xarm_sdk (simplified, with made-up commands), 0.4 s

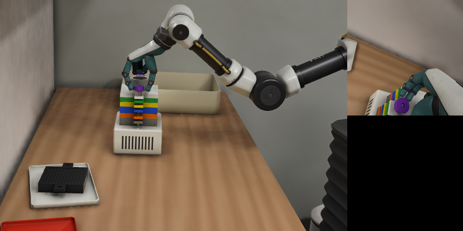R 667 -317 205, 0 1 -100, 88 -48 0, 33, tips 15 23 124, 24 71 125, 6 70 125, -10 40 66, -21 39 60. Base. Camera 948 1258 623, -23 -93 -30, -97 22 5
arm.set_servo_cartesian([666.6, -317.3, 205.2, -179.9, -0.8, 61.4])
arm.set_gripper_position(290)
arm.move_thumb(14.9, 22.8, 124.2)
arm.move_index(23.8, 70.8, 125.0)
arm.move_middle(6.3, 70.4, 125.2)
arm.move_ring(-9.9, 40.0, 65.8)
arm.move_little(-21.1, 39.3, 59.6)
base.move(0.0, 0.0, 0.0)

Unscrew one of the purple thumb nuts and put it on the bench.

arm.set_servo_cartesian([667.9, -316.0, 206.2, -179.9, 0.1, 17.1])
arm.set_gripper_position(206)
arm.move_thumb(14.9, 27.8, 124.2)
arm.move_index(23.8, 66.8, 125.0)
arm.move_middle(6.3, 65.4, 125.2)
arm.move_little(-21.5, 39.3, 59.1)
base.move(0.2, -0.1, 0.0)
